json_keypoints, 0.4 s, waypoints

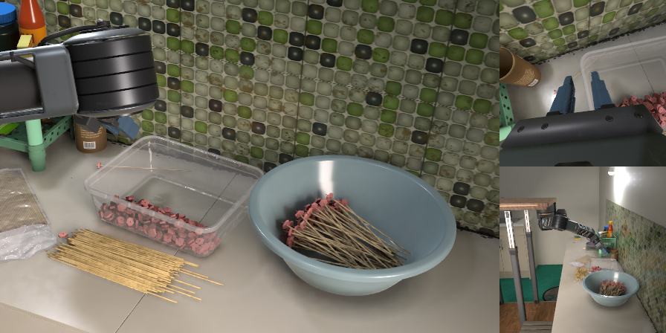R 820 -163 124, 63 -19 -76, -18 -98 10, 30. Camera -210 -782 794, 80 28 -53, 36 -93 5
{"arm": {"points": [745.0, -140.7, 215.1, 824.8, -138.9, 122.1, 815.8, -188.0, 126.9]}}

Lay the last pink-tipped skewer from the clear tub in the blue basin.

{"arm": {"points": [768.6, -121.9, 239.8, 840.1, -129.2, 140.5, 818.5, -174.5, 141.0]}}
